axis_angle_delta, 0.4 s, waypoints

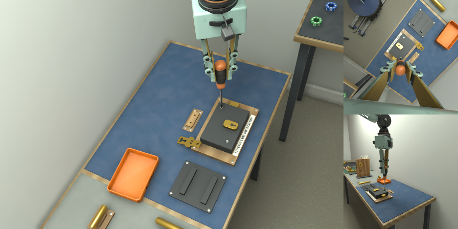R 954 -268 223, -1 1 -100, 86 51 0, 32. Camera 683 345 990, 35 -46 -82, -88 -45 -13

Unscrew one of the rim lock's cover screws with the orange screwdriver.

position: 0.0 0.0 -0.1; rotation: 0.00 0.00 1.00 38.9; gripper: 0.1
